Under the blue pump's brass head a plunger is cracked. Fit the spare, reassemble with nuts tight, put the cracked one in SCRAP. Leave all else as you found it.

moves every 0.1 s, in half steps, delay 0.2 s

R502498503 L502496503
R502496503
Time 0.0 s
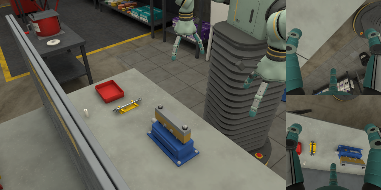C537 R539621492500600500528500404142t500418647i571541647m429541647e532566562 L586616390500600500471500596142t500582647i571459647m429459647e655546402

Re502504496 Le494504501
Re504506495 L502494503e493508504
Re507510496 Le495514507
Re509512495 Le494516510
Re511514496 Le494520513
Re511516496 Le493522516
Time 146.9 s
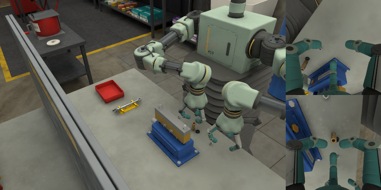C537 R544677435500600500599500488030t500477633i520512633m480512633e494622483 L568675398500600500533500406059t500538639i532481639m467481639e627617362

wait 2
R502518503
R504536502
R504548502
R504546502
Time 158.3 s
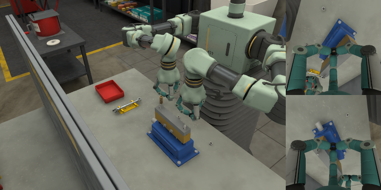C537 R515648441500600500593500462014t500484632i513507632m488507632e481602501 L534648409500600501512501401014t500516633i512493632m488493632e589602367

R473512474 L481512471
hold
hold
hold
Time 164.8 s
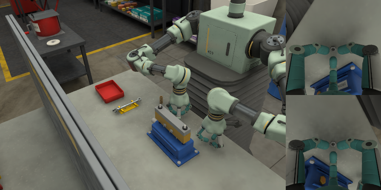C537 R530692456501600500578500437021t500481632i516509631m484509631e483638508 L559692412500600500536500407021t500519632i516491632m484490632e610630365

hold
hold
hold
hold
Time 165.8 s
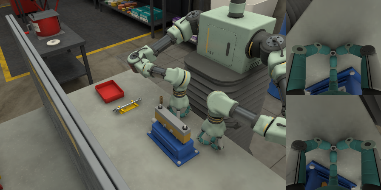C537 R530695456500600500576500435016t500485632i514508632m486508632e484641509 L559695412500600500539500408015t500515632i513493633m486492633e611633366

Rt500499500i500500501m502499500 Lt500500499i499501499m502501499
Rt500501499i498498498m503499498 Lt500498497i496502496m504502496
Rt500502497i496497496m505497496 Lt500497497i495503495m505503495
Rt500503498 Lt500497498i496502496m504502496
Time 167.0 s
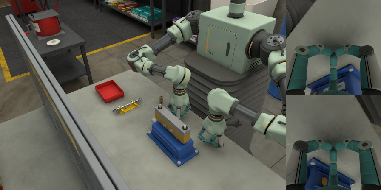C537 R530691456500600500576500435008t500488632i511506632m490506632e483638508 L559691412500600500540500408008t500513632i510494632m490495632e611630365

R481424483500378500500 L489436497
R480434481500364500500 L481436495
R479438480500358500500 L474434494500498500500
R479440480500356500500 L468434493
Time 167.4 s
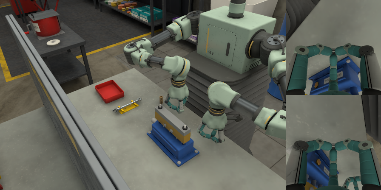C537 R528678454500600500596500473008t500488632i511506632m490506632e480624505 L558683412500600500540500408008t500513632i510494632m490495632e610625364

R479442480500356500500 L467434491500496500500
R479442480500356500500 L466432489
R479442480498356501500e505420497 L466432489500496500500
R479440480498354501500e508422498 L468432488
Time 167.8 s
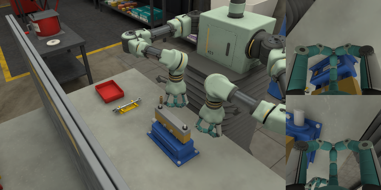C537 R525669451500600500588500547008t500488632i511506632m490506632e479609504 L554673410500600500541500409008t500513632i510494632m490495632e606620364

R479440480498354501500e509428500 L469434490500496500500
R479440480500354500500 L467434491
R479440480500356500500 L467434491
R477442481500356500500 L466432489498498501500
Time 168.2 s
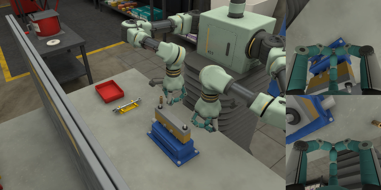C537 R521660447500600500530500595008t500488632i511506632m490506632e480596503 L549663408500600501543501410008t500513632i510494632m490495632e602613364

R477444481500354500500 L466434489498496501500
R476448479500354500500 L464436489
R474456475500354500500 L456446488500496500500
R471466470500354500500 L448460481
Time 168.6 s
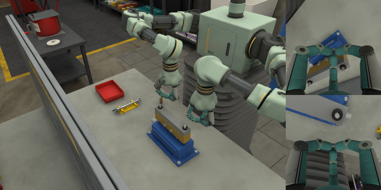C537 R518652443500600500454500589008t500488632i511506632m490506632e482585504 L543653406500600500544500410008t500513632i510494632m490495632e598607364

R468480468500354500500 L440480479500496500500
R463492464500354500500 L436496477
R463506464498364501500 L443508482
R467520466498378501500 L461518488498498501500
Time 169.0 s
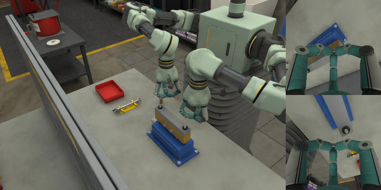C537 R513646439500600500405500531008t500488632i511506632m490506632e485578502 L536646403500600501546501411008t500513632i510494632m490495632e593602366

R474524475498408501500 L478520494
R485516486500442500500
hold
hold
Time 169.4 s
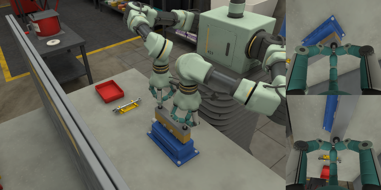C537 R508648433500600500406500465008t500488632i511506632m490506632e487578500 L528648400500600500547500412008t500513632i510494632m490495632e589602367

L500498504i497503498m502502499
hold
hold
R500504504 L500504504
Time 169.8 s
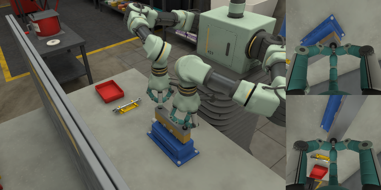C537 R507649432500600500411500454008t500488632i511506632m490506632e487579499 L528649400500600500547500412008t500513632i510494632m490495632e589603367

R500510504 L501510506
R500514504 L503512505
R500514504t500503498i497497498m502497498 L502512503
R500512504 L501512502
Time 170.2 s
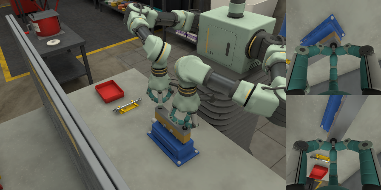C537 R507650432500600500411500454008t500488632i511506632m490506632e487579499 L528650400500600500547500412007t500513632i510495632m490495632e589603367

R502512503 L501510502
L502508503
R502504503500508500500 L502504503500508500500
R502504503500546500500 L502504503500544500500
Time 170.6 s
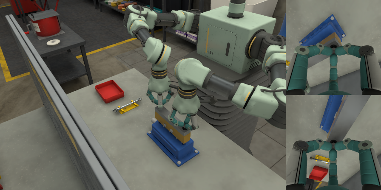C537 R507652432500600500411500454008t500488632i511506632m490505632e487580499 L528652401500600500547500412007t500513632i510495632m490495632e589605367

R502504503500592500500e493524500 L502504503499586498500
R502504503499628498500 L502504503499622498500
R501504502499646498500 L501502502499640498500
R501504502499652498500 L501502502500646500500
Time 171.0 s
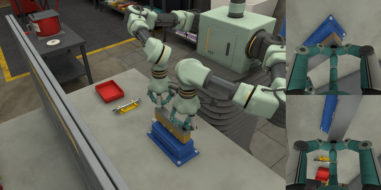C537 R507652432500600500404499470008t500488632i511506632m489505632e486581499 L528652401499600500531500405008t500513632i510495632m490495632e589604367

R501504502500654500500 L499502503500648500500
R501504502500656500500 L499502503500650500500
R501504502500656500500 L499502503500650500500
R499504503499656498500 L499502503500650500500
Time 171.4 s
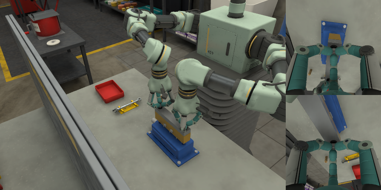C537 R507653432500600499411500546008t500488632i511506632m489505632e485585499 L528652401500600500458500409008t500513632i510495632m490495632e590599367

R500504504499656498500 L500502504500650500500
R500504504499656498500 L500502504500650500500
R500504504502656499500 L499502505500650500500
R502504503502656499500e495534496 L499502505500650500500
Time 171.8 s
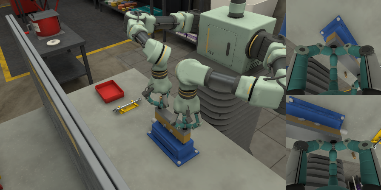C537 R507653432500600499474501597008t500488632i511506632m489505632e484587499 L528653400500600500406500466008t500513632i510495632m490495632e590594368

R501504502502656499500 L499502505500650500500
R502504503500658500500 L500502504500650500500
R500504504500658500500 L500502504500650500500
R500504504500656500500 L500502504500650500500
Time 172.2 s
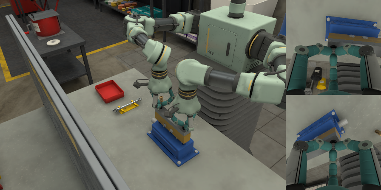C537 R507653432500600500554500584008t500488632i511506632m489505632e483591499 L528653400500600500410500544008t500512632i511494632m490494632e590590368

R500504504500656500500m503499499 L501502506500650500500
R500504504500656500500e496544498 L501502506500650500500
R500502504500656500500 L501502506500650500500
R500502504499656498500 L501502506500650500500
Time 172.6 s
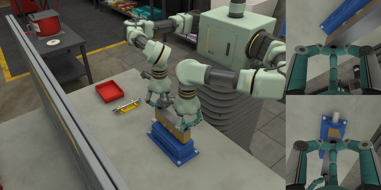C537 R507653432500600500599500517008t500488632i511506632m489505632e483596498 L528653400500600500468500595008t500512632i510494632m490494632e591587369

R500504504499656498500 L501502506500650500500
R502504503499658498500 L501502506500650500500
R502502503502650499500 L501502506500642500500
R502502503502610499500 L501502506500606500500
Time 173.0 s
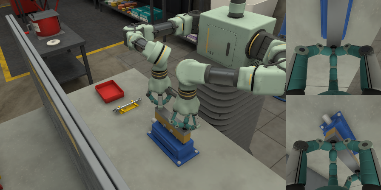C537 R507653432500600499579500439008t500488632i511506632m489505632e482602498 L528653400500600500545500589008t500512631i510494632m490494632e591584370

R502502503502566499500
hold
hold
hold
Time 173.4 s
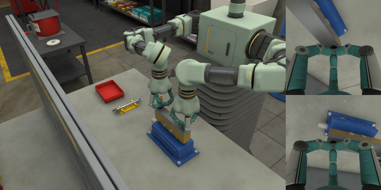C537 R507653432500600500526500403008t500488632i511506632m489505632e483606497 L528653400500600500589500546008t500512631i510494632m489494632e591582370

hold
Rt500502499m502499500 Li498503498
Rt500501500i499499500m501500500 Lt500499500i499501500m501501500
Rt500499500i501500500m499500500 Lt500501500i501500500m499500500
Rt500498500i502501500m498501500 Lt500503500i502499500m498499500
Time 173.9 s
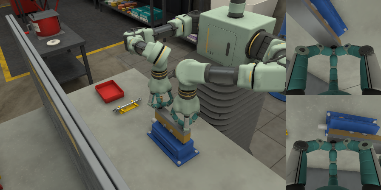C537 R507653432500600500521500402008t500488632i511506632m489505632e483606497 L528653400499600500590500543008t500512632i510494632m489494632e591582370

Rt500496500i504502500m497502500 Lt500504500i504498500m497498500
Rt500496500m496502500 Lt500504500m496498500
Rm497502500 Lt500502500i503498500
Rt500498500i502501500 Lm498499500
R500498504498492501500i501501501m499501501 L502496503500494500500t500501500i502499500
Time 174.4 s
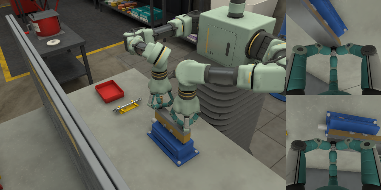C537 R507653432500600500521500402015t500484632i514507632m486507631e483606497 L528653401500600500590500543015t500516632i513493632m486492632e590582370

R499498503498454501500t500499501m499501501 L501496502500456500500t500501501
R499498503500412500500t500499501 L501498502500412500500i501499501m500499501
R499496503500376500500 L499498503500376500500
R501496502500360500500m500501500 L499498503500360500500
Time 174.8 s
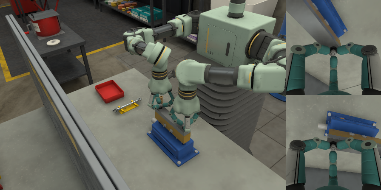C537 R507653432500600500532500405018t500483632i515508632m485508632e483606497 L528653401500600500586500552018t500517632i515492632m485492632e591582370

R502496503500354500500e501470502 L502496503499354498500
R502498503500352500500 L502498503499352498500
R500498504500350500500 L502496503500350500500
R499498503500350500500 L500498504500350500500
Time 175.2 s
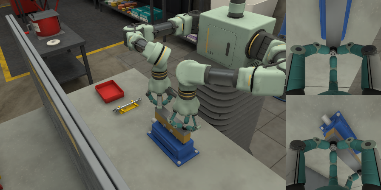C537 R507653432500600500587500451019t500482633i515509633m485509632e483601498 L528653401500600500529500596019t500518632i515491633m484491633e591585370

R499496503500350500500 L501496502500350500500
R501496502500350500500 L501496502500350500500
R502496503500350500500 L501496502500350500500
R502498503500350500500 L499498503500350500500
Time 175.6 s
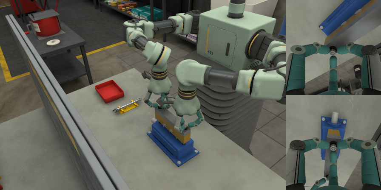C537 R507653432500600500596500529019t500482633i515509633m485509632e483596498 L528653401500600500451500587019t500518632i515491633m484491633e590588369

R500498504500350500500 L500498504500350500500
R499498503499350498500 L500498504500350500500
R499498503499350498500e503486501 L502496503499350498500
R502498503500350500500 L502498503499350498500
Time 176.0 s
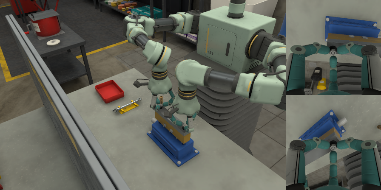C537 R507653432500600500546500589019t500482633i515509633m485509632e484591498 L528653401500600500403500525019t500518632i515491633m484491633e590591368

R502496503498350501500 L501496502500350500500
R502496503498350501500 L501498502500350500500
R500496504500350500500 L501496502500350500500
R499496503500350500500 L502498503500350500500
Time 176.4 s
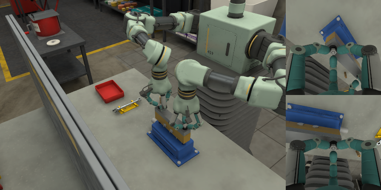C537 R507653432500600500467500595019t500482633i515509633m485509632e484588499 L528653401500600500415500448019t500518632i515491633m484491633e590595368

R499498503500350500500 L499496503500350500500
R501498502500350500500 L500498504500350500500
R502498503500350500500 L500498504502350499500
R502496503500350500500 L502498503500350500500
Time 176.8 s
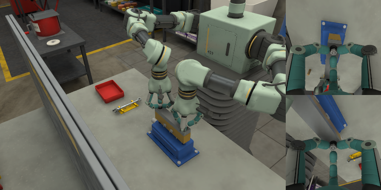C537 R507653432500600500409500542019t500482633i515509633m485509632e485584499 L528653401500600500479500402019t500518632i515491633m484491633e590600367

R502498503500350500500 L501498502500350500500
R501498502500358500500 L501496502500356500500
R501498502500394500500 L499496503500394500500
L500498504500438500500
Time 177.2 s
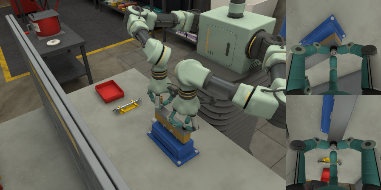C537 R507653432500600500407500464019t500482633i515509633m485509632e486581499 L528653401500600500556500417019t500518632i515491633m484491633e589605367

hold
R500496504 L502498503
hold
hold
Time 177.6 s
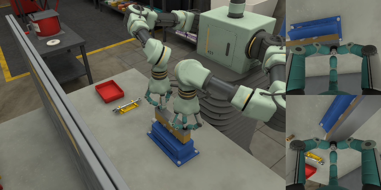C537 R507653432500600500426500433019t500482633i515509633m485509632e487580498 L528653401500600500582500442019t500518632i515491633m484491633e588608367

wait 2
Rt500505500i496498500m504498500 Lt500495500i496503500m505503500
hold
Rt500505500i495498500m504498500 Lt500495500i495503500
Rt500504500i495497500m504498500 Lt500496500i495503499m505503499
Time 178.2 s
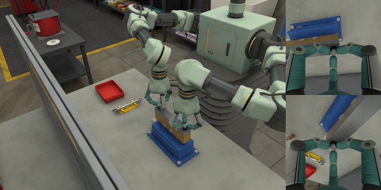C537 R507653432500600500426500433016t500484633i514508633m486508632e487580498 L528653401500600500582500442015t500515633i514492633m486492633e588608367

Rt500499500i498499500m504497500 Lt500501500i495503500m501500499
Ri500500499m504497500 Lt500500499i499500499m502501498
Rt500502498i497498497m502499498 Lt500498498i497502497m504503497
R502500503t500505497i494496495m504498496 Lt500496498m505503497
R502500503500524500500t500503499i496498498m502499498 L501498502500524500500
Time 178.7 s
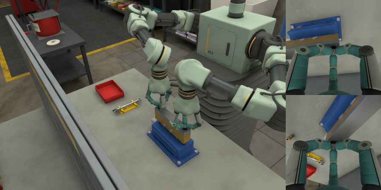C537 R507653432500600500426500433009t500486633i511506633m490506633e487580499 L528653401499600500582500442009t500514633i510495634m488493633e588608367

R502500503500566500500t500503499i496498498m502499498e495518499 L502498503500566500500
R502500503500608500500i495497498m503498498 L502498503500608500500
R502500503500634500500i495497497 L500498504500634500500
R501500502500646500500 L499498503500644500500i497502498
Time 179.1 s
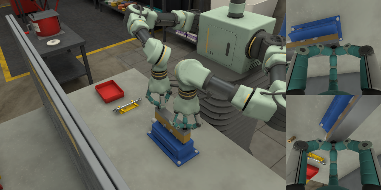C537 R507653432500600500419500441008t500488632i511506632m490506632e487580499 L528653401499600500575500434008t500513632i510495632m489494633e589607367

R501500502500648500500 L499498503500648500500t500497498m504503497
R500500504500650500500 L499498503500650500500
R500500504500650500500 L499500503498650501500
R500500504498652501500 L500500504498650501500m503502498
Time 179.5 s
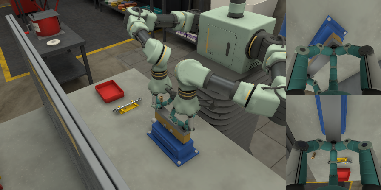C537 R507653432500600500401500510008t500488632i510506632m490506632e486583498 L528653401500600501512501401008t500513632i510495632m490494632e589602367

R500500504498652501500 L500500504498650501500i496502497m503503498
R501500502500652500500 L500500504500650500500
R501500502500652500500e494534497 L500500504500650500500
R499500503500652500500 L500500504500650500500
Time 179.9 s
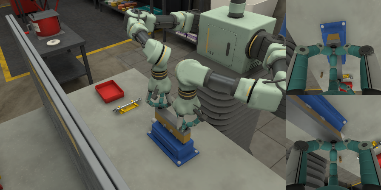C537 R507653432500600500438500579008t500488632i510506632m490506632e485585499 L528653400500600500437500423008t500513632i510495632m490494632e590597368

R500500504500652500500 L500500504500650500500
R500500504500652500500 L500500504500650500500
R500500504500650500500 L500498504500650500500
R500500504500650500500 L500498504500650500500t500496498i494503497
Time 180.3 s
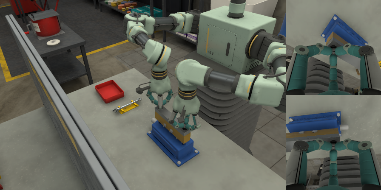C537 R507653432500600500514500599008t500488632i510506632m490506632e484589499 L528653400500600500400500492008t500513632i511495632m490494632e590592368

R500500504500650500500 L499500505500652500500
R499500503500652500500 L499500505500652500500
R500500504500652500500 L501500506500650500500
R499500503500652500500 L501500506501650502500
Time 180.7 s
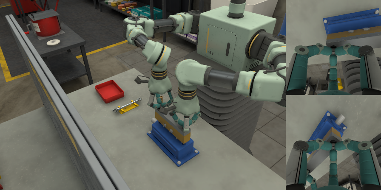C537 R507653432500600500581500559008t500488632i510506632m490506632e483593499 L528653400500600500425500566008t500512632i510494632m490494632e590588369

R499500503500650500500 L501500506500650500500
R500500504500650500500 L501500506500650500500
R500500504500650500500e501544490 L501500506500650500500
R500500504500650500500t500503498i494498496m504499498 L501500506500650500500
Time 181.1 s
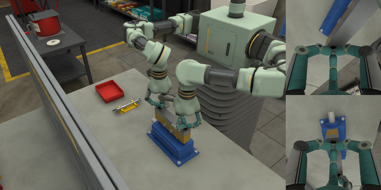C537 R507653432500600500598500482008t500488632i510506632m490506632e483597498 L528653400500600500496500600008t500512632i510494632m490494632e590585370

R502500503500650500500 L501500506500652500500
R502500503500626500500 L501500506500628500500
R501500502500584500500 L500500504500584500500
hold
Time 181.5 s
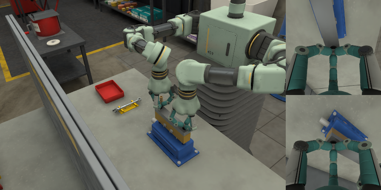C537 R507653432500600500555500417008t500488632i510507632m490506632e483604498 L528653400500600500569500572007t500512632i510494632m489494632e590582370

hold
hold
hold
Ri494497496m505498497
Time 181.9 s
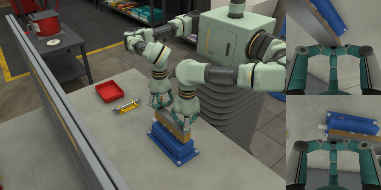C537 R507653432500600500522500402008t500488632i510507632m490506632e483606497 L528653400500600500590500543007t500512632i509494632m489494632e590581371

Rt500502499i497498498m503499499 Lt500498499i498502498m502502499
Rt500501500i499500500m501500500 Lt500499500i499500500m501500500
Rt500498500i501501500m499501500 Lt500502500i501499500m499499500
Rt500497500i503502500m497502500 Lt500503500i503498500m497498500
Rt500495500i504502500m496502500 L502500503t500505500i504498500m496498500
Rt500496500i504502500m496502500 Lt500504500i504498500m496498500
Rt500497500i503502500 Li504498500
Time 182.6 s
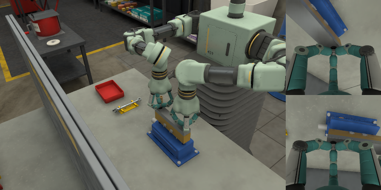C537 R507653432500600500521500402011t500486632i511508632m488507632e483606497 L528653401500600500591500542011t500514632i511493632m487493632e590581371

Ri502501500
R500498504498476501500 L502496503500476500500t500501500
R500498504498434501500i501500500 L500496504500434500500
R500498504500392500500 L500498504500392500500
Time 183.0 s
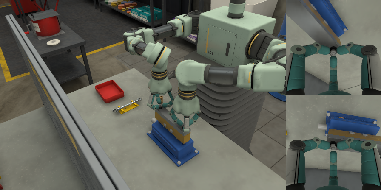C537 R507653432500600500522500402018t500483632i515509632m485509632e483606497 L528653401500600500590500543019t500517632i515491632m484491632e590582371

R502496503500366500500 L499498503500366500500
R501496502500356500500 L501498502500356500500
R501496502500352500500 L501496502499352498500
R499498503500352500500 L502498503499350498500
